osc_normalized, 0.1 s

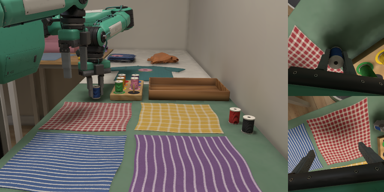R 452 -216 156, 0 0 -100, 0 100 0, 110. L 446 -37 31, 0 0 -100, 70 71 0, 30. Base. Camera 788 -974 321, -16 94 -29, 99 17 1

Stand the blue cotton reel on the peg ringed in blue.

[0.000, 0.000, 0.000, 0.000, 0.000, 0.000, -1.00, -0.001, 0.000, 0.063, 0.000, 0.000, 0.000, 0.56, 0.000, 0.000, 0.000]
